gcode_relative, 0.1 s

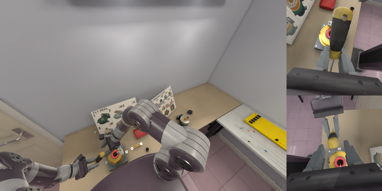R 304 92 274, -4 69 -73, 99 13 7, 49. L 294 172 186, 12 -68 -72, -99 -13 -5, 26. Base. Camera 15 -36 947, 65 -33 -69, -45 -89 0

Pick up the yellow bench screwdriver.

T1 G91 G1 X-1.1 Y4.9 Z-6.0
T2 G91 G1 X0.0 Y0.0 Z0.0 A0.0 B0.0 C0.0 S16.6
